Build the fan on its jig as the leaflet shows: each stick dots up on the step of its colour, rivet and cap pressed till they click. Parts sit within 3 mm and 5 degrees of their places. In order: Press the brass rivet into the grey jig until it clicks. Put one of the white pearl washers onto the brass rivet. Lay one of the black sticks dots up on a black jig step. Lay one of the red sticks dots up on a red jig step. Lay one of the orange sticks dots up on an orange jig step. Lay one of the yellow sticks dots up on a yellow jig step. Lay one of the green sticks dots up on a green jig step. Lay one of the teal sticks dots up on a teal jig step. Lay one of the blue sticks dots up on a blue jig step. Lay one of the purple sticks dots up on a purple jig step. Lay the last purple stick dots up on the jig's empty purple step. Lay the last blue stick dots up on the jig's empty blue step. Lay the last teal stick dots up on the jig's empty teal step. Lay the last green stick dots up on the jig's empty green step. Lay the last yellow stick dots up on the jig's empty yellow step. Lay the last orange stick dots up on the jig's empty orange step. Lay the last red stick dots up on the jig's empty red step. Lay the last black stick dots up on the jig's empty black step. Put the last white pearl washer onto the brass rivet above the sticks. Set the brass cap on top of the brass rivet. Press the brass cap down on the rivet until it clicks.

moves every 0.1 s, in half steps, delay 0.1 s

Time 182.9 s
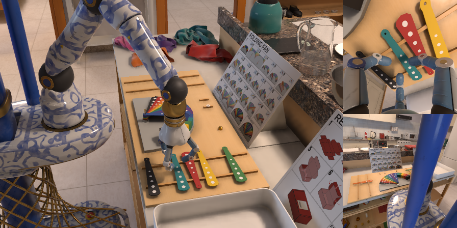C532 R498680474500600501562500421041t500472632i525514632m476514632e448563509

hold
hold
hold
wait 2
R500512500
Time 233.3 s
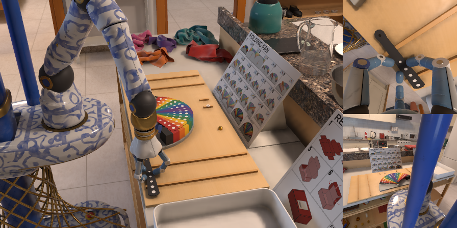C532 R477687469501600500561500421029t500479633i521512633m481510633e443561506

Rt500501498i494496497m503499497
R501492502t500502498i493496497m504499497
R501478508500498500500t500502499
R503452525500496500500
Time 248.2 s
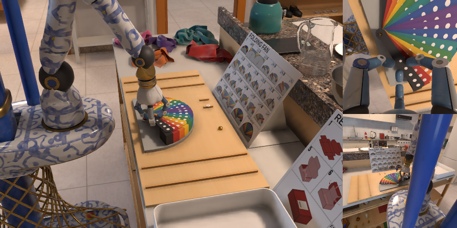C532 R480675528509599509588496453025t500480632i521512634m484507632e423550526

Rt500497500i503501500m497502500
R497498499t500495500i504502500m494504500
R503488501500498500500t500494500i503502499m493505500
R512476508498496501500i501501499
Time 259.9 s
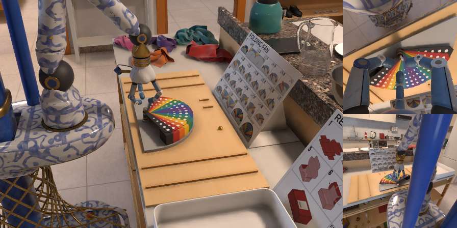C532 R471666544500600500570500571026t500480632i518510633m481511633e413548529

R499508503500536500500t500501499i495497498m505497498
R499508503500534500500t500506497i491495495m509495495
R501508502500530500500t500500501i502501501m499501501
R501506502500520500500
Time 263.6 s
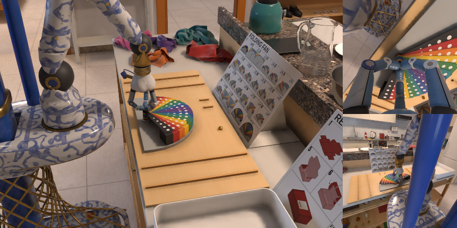C532 R471674545500600500592500540003t500492633i508505634m492505634e420549530

Rt500502497i496497496m504497496
Rt500501497m505497497
Rt500502498i496496497
hold
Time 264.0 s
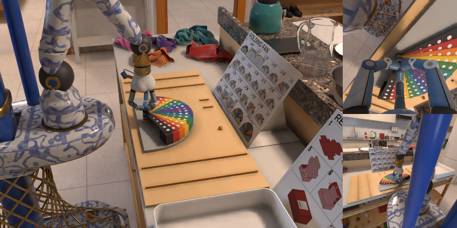C532 R471674545500600500592500540002t500492632i508505633m491505633e420549530

hold
Rm505497497
Rt500503498i495497497
Rt500504498m506497497
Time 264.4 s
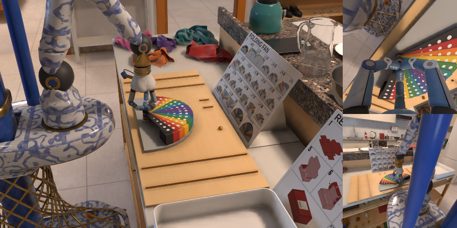C532 R471674545500600500592500540002t500492633i508505633m491505633e420549530

hold
hold
R498498501i495496496
R498496501
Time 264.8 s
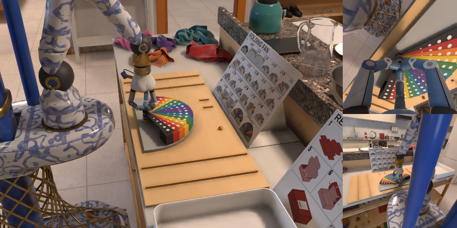C532 R470674545500600500592500540002t500492633i508505634m492505634e420549530

R500494500
R500490500
R500490500t500501499i496498498m505497496
R500492500
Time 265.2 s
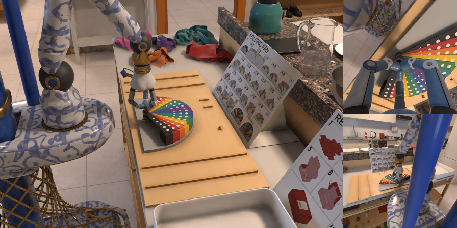C532 R470672545500600500592500540000t500494632i507504633m492504634e419549530

R500494500
R500494500
hold
hold
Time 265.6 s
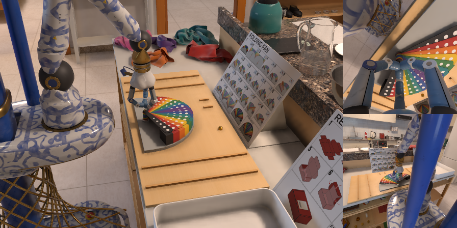C532 R470671545500600500592500540000t500493632i507503633m492504634e417548530

hold
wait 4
R513500501497500499500
R529500504
R547500506495500498500
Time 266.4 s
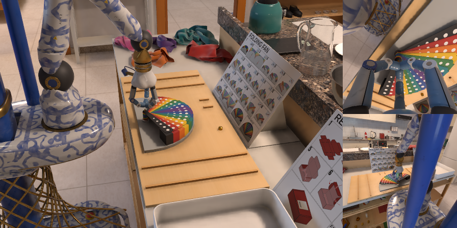C532 R472671545500600499592500540000t500493632i507503633m492504634e418549530

R560500507492500496500
R569500508492500495500
R574500509492500495500
R572500510492500495500t500502498i496498497m505499497
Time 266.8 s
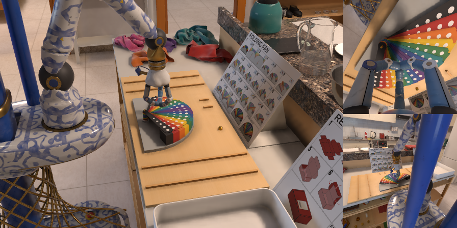C532 R486671547503600494592500540000t500493632i507503633m492504634e428551531

R572500510492500495500
R572500510492500495500i495498497
R572502510492500495500
R572502510492498495500
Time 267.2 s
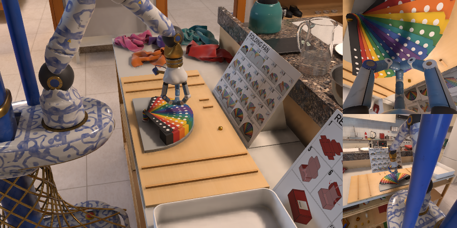C532 R502671549505599488592500540000t500493632i507503633m492504634e439556534

R571502508492498495500
R569506508492500495500
R565510508492500495500
R561518509492500495500
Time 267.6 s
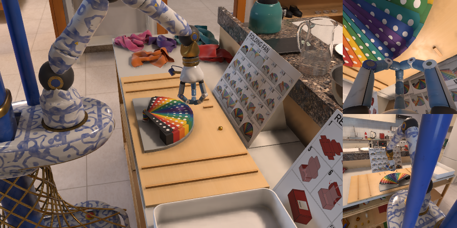C532 R518672551508598481592500540000t500493632i507503633m492504634e449563538

R558522506493500494500
R551526506493500494500e540538511
R543530506494500496500e536536510
R527534505
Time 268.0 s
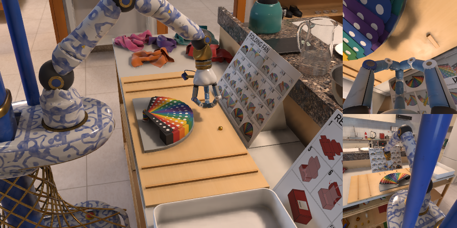C532 R530677552511596476592500540000t500493632i507503633m492504634e459571542

R514536503
R504532500t500502499i496498497m504500498
R502526499499498498500
R500518500
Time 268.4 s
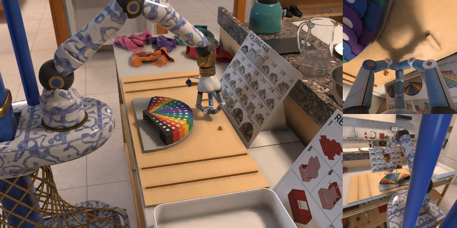C532 R533685553511596475592500540000t500493632i507503633m492504634e464577544

R500512500
R500508500
hold
R500502500
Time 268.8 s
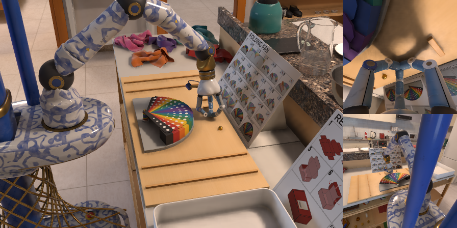C532 R533687553512596475591500541000t500493632i507503633m492504634e465578544

hold
hold
Rt500501499i497499498m503500498
Ri499499500m501500500
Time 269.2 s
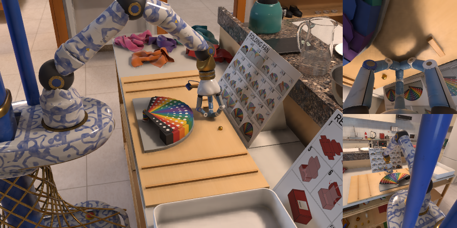C532 R533687553512596475591499541000t500493632i507503633m492504634e465578544

Rt500499500i501500500m499500500
Rt500498500i501501500m499501500
Rt500497500i502502500m498501500
Rt500497500i503502500m498502500
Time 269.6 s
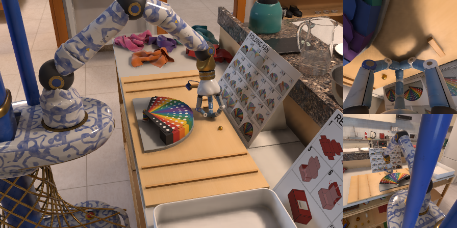C532 R533688553512596475591499541002t500492632i508504633m491504634e465578544

Rt500494500i505503500m495503500
Rt500489500i509505500m492505499
Rt500487501i510506500m490506499
Ri508505500
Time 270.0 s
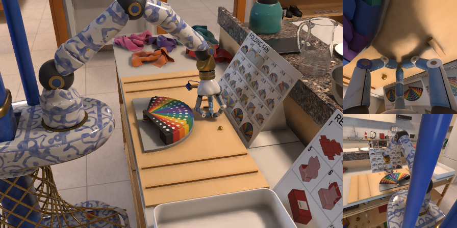C532 R533688553512596475591499541018t500483632i514508632m485508633e465579544

hold
hold
hold
hold
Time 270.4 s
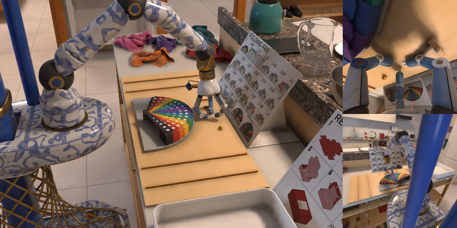C532 R533688553512596475591499541031t500476633i520511632m479511633e465579544

Ri501501501
hold
hold
R498494501
R498490501502502499500i501501501
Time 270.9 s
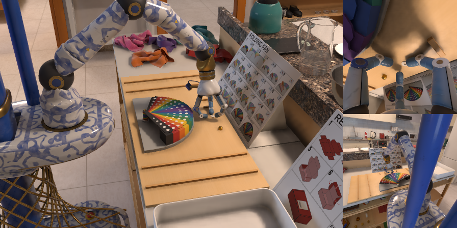C532 R533687553512596475591499541032t500476633i520512633m479512633e465578544

R500484500504504500500
R502480499510508503500i500500499
R500480500517514505500
R499484503524518506500
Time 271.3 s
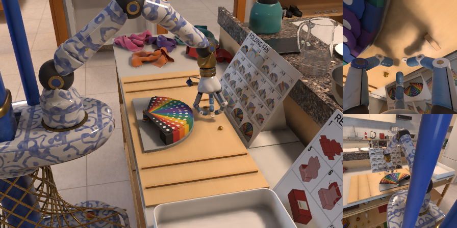C532 R533684553510597480593498536032t500476633i521512633m479512633e464577542

R501484502526520507500
R501484502525518510500
R501488502520514508500
R500494500512508504500
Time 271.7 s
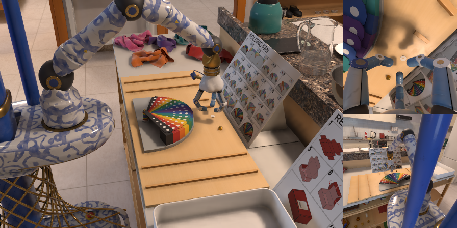C532 R533681554502600497597499523032t500476633i521512632m479512633e465576535

hold
hold
hold
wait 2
R500500500500502500500
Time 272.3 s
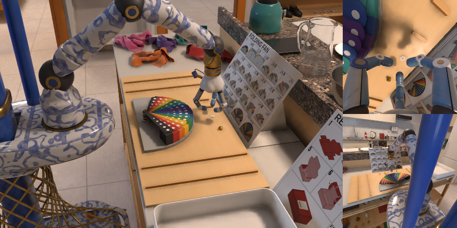C532 R532680554501600500598499520032t500476633i521512632m479512633e465576532

hold
hold
R503504501t500505500i496498501m505498500
R503508501
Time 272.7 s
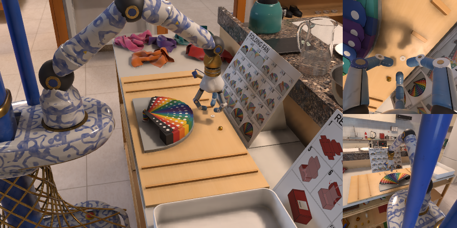C532 R533680554501600500598499520032t500476633i521512632m479512633e465576532

R504514500t500505500i496498500m505498500
R507518502t500499499i499499499m501499499
R507520502t500503497i494496496m506496496
R507518502t500501500i498499500m502499500
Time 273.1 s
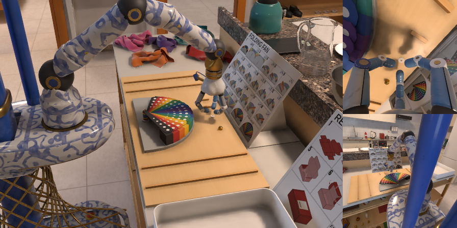C532 R534684555501600500598499520023t500480632i517510632m484509632e467578533

R504514500t500502499i496498498m504498498
R503508501t500507497i491495494m510495494
Rt500500501i499500500m501500500
Rt500503499i496497498m504498498
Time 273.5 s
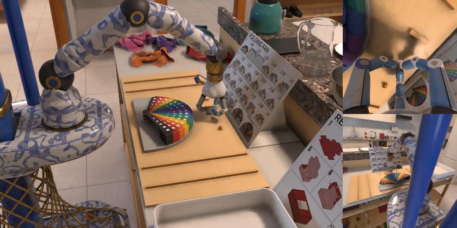C532 R535686555501600500598499520008t500486630i510506628m491505628e468581533

R500500500t500497503i506503505m493503505
hold
Rm495503503
R500504500i502501501
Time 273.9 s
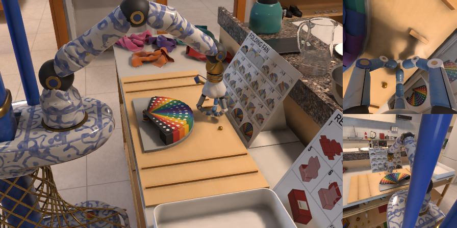C532 R535686555501600500598499520016t500484632i514508632m487507632e468581533

R500508500
R500510500
R500512500
R498510501
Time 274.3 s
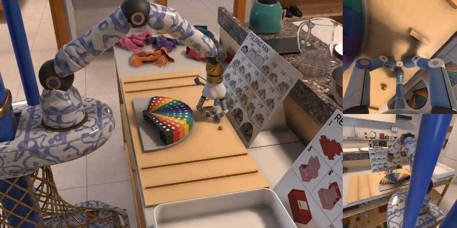C532 R535688555501600500598499520018t500483633i515508633m486509633e469581533

R500506500
R500504500
hold
hold
Rm499500500
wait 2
Rm499500501
R500502500
hold
Ri500501501
Rt500499501
hold
Rt500502500i498499500m502499500
Rt500505500i496498500m504498500
hold
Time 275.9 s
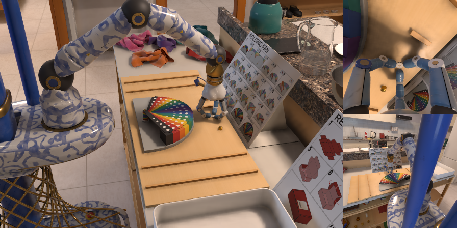C532 R535689555501600500598499520018t500483632i515508633m485508633e469582533

Rt500504500i496498500m504498500
Rt500504500i496498500m504498500
Rt500499500i499500500m501500500
Rt500502498i497498497m503498497
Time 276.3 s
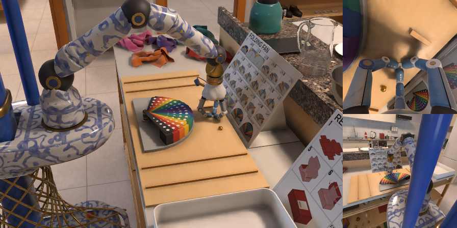C532 R535689555501600500598499520010t500488633i511507633m488507633e469582533

Rt500503497i495497496m505497496
Rt500503498
R497498499
R497494499
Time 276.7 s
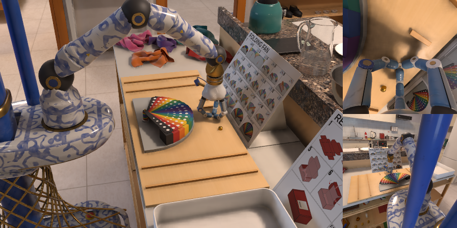C532 R535689555501600500598499520010t500488632i511507632m488507632e469582533

R500488500
R500484500
R500478500
R500470500
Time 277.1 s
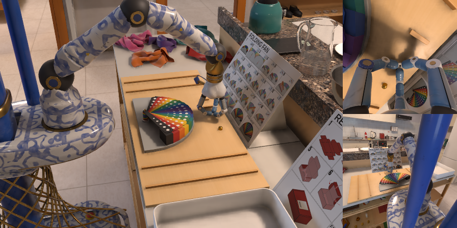C532 R535686555501600500598499520010t500488632i511506632m488506632e468581533

R500456500
R497446499
R490442497500496500500
R475446496500492500500
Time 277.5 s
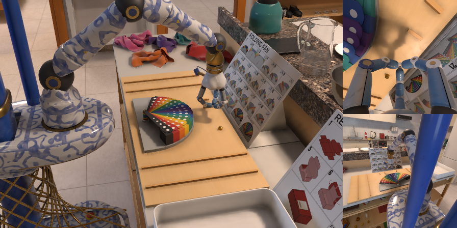C532 R534676555501600500598499520010t500488632i511506632m488506632e465576533

R448462492501484502500
R425480487501476502500
R411492484499472503500
R405498484499470503500
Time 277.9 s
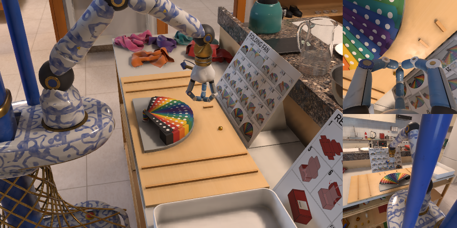C532 R521669552501600501594499534010t500488632i511506632m488506632e456567530

R401500486499468503500
R401500486501470502500
R400500484501470502500
R402500483499468503500
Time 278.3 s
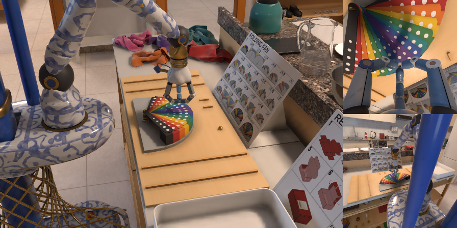C532 R500669549501600501584499554010t500488632i511506632m488506632e441557527

R402500483499468503500
R405500484501470502500
R414504487501474502500
R430510490499478503500
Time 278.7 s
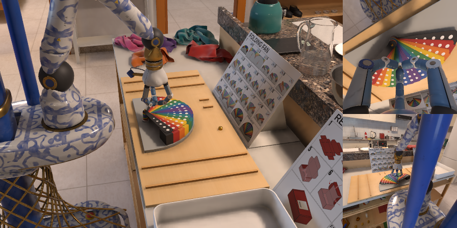C532 R479669545501600500569499572010t500488632i511506632m488506633e425550527

R457512493499486503500
R482508496
R494504500501498502500
R500502500
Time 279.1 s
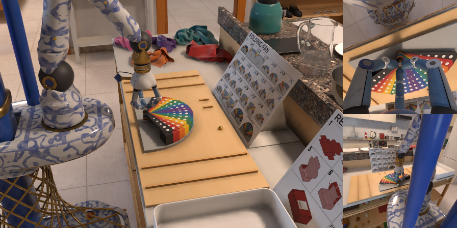C532 R471671544501600500563499578010t500488632i511506632m488506633e418548528

hold
R500500500
hold
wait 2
R500504500
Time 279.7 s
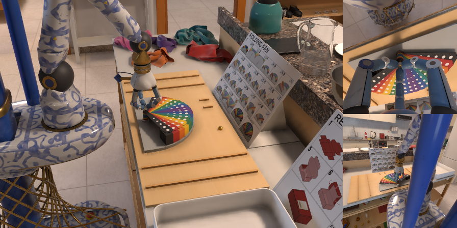C532 R471672544500600500562500578010t500488632i511506632m488506633e418548528

R500508500
R500510500
R500508500
R498506501
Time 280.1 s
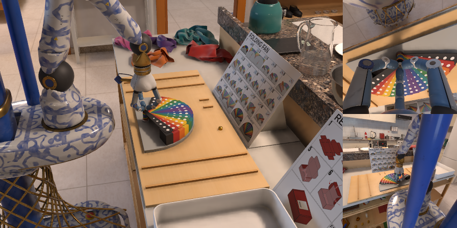C532 R471673544500600500562500578010t500488632i511506632m488506633e420549528

R500506500
hold
R500500500
hold
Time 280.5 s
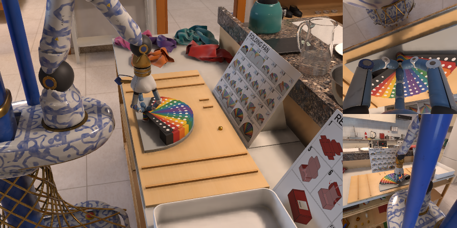C532 R471674544500600500562500578010t500488632i511506632m488506633e421549528

Ri496497498m505498497
Rt500502498i497498498m504499497
R500502500t500501499i499499499m501499499
R500504500t500499500i500500499m499500500
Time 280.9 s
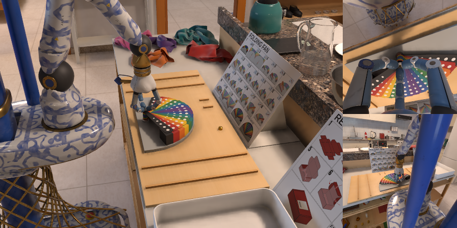C532 R471674544500600500562499578010t500488632i511506633m488507632e421549528

R500504500t500498500i501501499m498501500
Rt500497500i502501500
Rt500494500i505503500m495503500
R502498499i505503500
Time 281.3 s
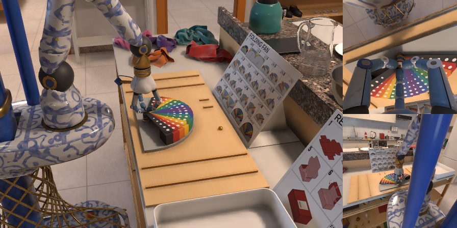C532 R471675544500600500562499578014t500485632i513507632m487507632e422549528

R506488498t500496500i504502500
R518476496
R554474491
R591480486
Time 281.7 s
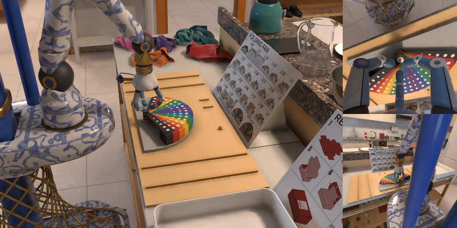C532 R474672543501600500562499578023t500480632i517510632m483509632e420549527

R618490480
R630496477e594538472
R638500474e597548473
R640502476
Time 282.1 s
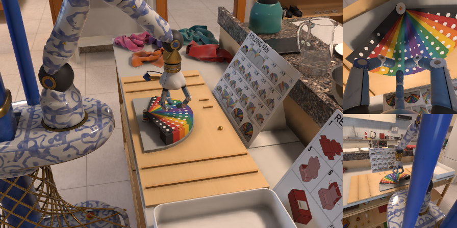C532 R500669539499600500562500578023t500480632i517510632m483509632e436554523

R635508478
R630516477
R614536479
R590552484
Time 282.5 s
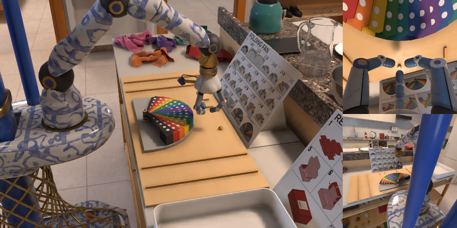C532 R529672534499600501562500578024t500480632i517510632m483510632e457568519

R555544492
R525526497
R506510500
R500502500499500498500
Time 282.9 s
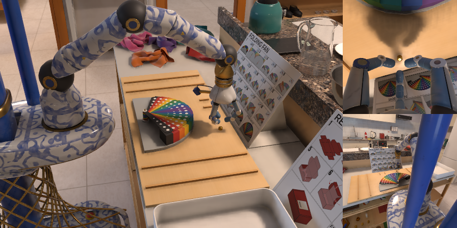C532 R539680532500600500562500578024t500480632i517510632m483510632e468580519

R500500500
hold
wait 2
R500512500
R500524500
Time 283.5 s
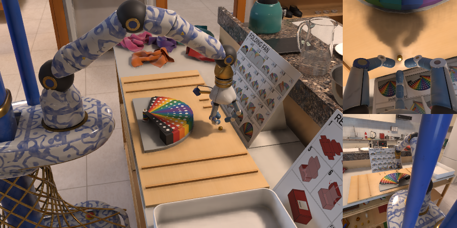C532 R539680532500600500562500578024t500480632i517510632m483510632e468580519

R502532499
R500532500
R500522500
R500514500
